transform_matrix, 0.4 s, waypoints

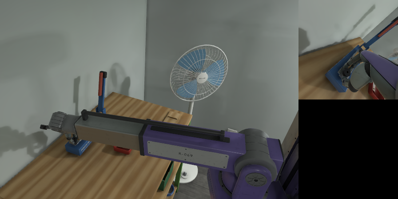R 770 -280 81, 0 1 -100, -6 -100 -1, 25, tips 15 27 121, 24 67 123, 5 67 122, -8 28 65, -17 31 57. Base. Camera 385 493 860, 3 -83 -56, -100 -6 4
matrix: 0.998 -0.061 -0.005 0.770 -0.061 -0.998 0.006 -0.280 -0.005 -0.006 -1.000 0.081; gripper: 0.025; thumb: 0.015 0.027 0.121; index: 0.024 0.067 0.123; middle: 0.005 0.067 0.122; ring: -0.008 0.028 0.065; little: -0.017 0.031 0.057
base: 0.000 0.000 0.000

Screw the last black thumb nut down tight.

matrix: 0.650 0.760 -0.002 0.770 0.760 -0.650 0.003 -0.280 0.001 -0.004 -1.000 0.081; gripper: 0.028; thumb: 0.015 0.026 0.122; index: 0.024 0.069 0.123; middle: 0.007 0.070 0.123; ring: -0.008 0.030 0.074; little: -0.017 0.032 0.069
